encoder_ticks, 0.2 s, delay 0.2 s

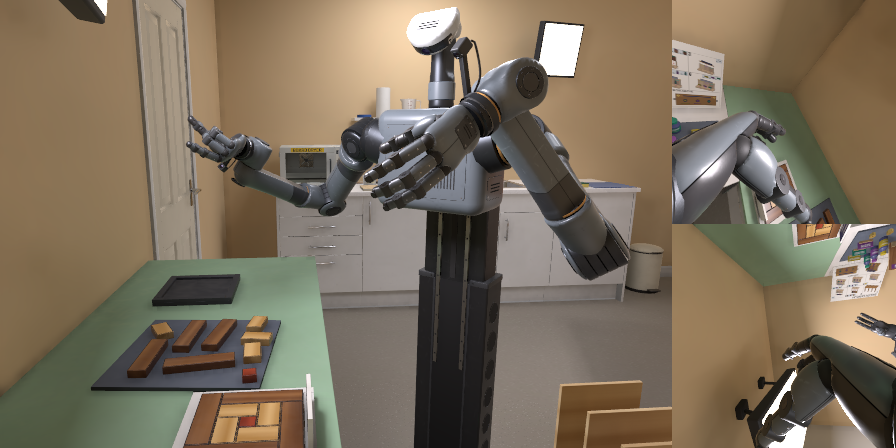R joints -26 40 31 127 -61 20 -14, 483 -400 509, 78 -22 58, 51 76 -40, 71, tips 17 -13 122, 29 105 124, 6 44 75, -13 40 66. L joints 28 40 4 127 56 -86 99, 585 180 469, 25 -87 -43, -84 -42 35, 96, tips 17 13 122, 29 -106 123, 6 -107 125, -18 -107 121. Torso joints 798. Base. Camera 1163 553 524, -77 -61 -20, -62 78 0
1755,2507,2404,3494,1350,2277,1891,71,17,-13,122,29,105,124,6,44,75,-13,40,66,2368,2505,2088,3494,2689,1065,3179,96,17,13,122,29,-106,123,6,-107,125,-18,-107,121,798,0,0,2048

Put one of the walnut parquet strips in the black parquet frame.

1768,2492,2290,3469,1616,2028,2277,71,17,-13,122,29,105,123,6,44,75,-13,40,67,2368,2505,2088,3494,2690,1065,3179,96,17,13,122,29,-106,124,6,-107,125,-18,-107,121,798,0,0,2048
